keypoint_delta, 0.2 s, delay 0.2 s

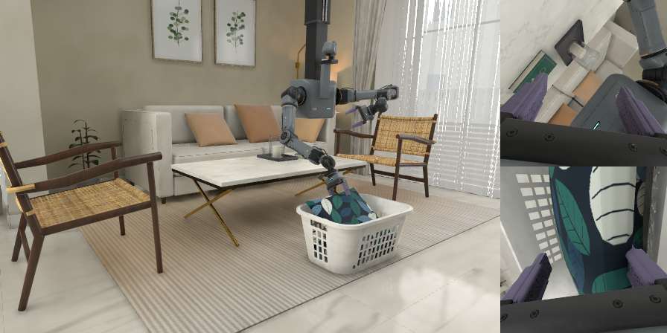R 501 505 1870, 27 83 -48, -51 55 66, 94. L 662 107 2350, -82 44 36, -51 -85 -15, 94. Base. Camera 815, 0 18 98, 100 -1 0

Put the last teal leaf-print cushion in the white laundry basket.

R485446521497502503504498498 L500500500 B500500500
